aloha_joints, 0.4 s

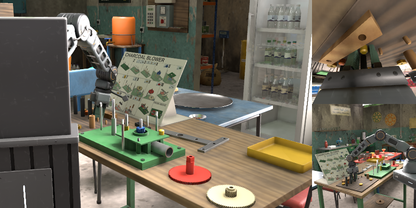R joints 30 51 81 12 56 49, 525 -230 28, -2 21 -98, -100 -6 0, 29. Torso joints 474. Base. Camera -1087 -108 474, 95 -22 -24, -22 -97 1
[0.524, 0.888, 1.408, 0.214, 0.980, 0.855, 0.31, 0.474, 0.000, 0.000, 0.000]

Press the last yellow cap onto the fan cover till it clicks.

[0.524, 0.888, 1.410, 0.214, 0.978, 0.854, 0.00, 0.474, 0.000, 0.000, 0.000]
